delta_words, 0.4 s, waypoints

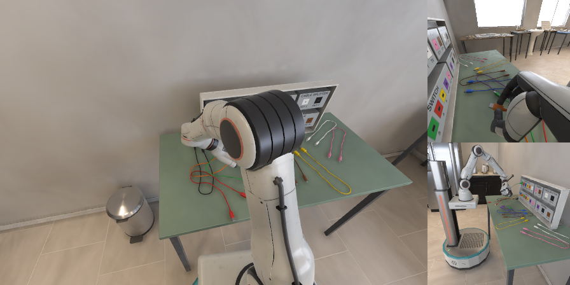R 117 632 578, 25 82 51, 90 -1 -43, 0, tips 24 51 154, 26 82 157, 9 64 88, -15 61 79, -32 60 72. Base. Camera 731, 0 70 72, 100 0 0

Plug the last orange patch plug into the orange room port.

R right 44 up 63 away 20 ccw 16 close 1t504523488i505477486m500500501r500501500l501499500 B500500500
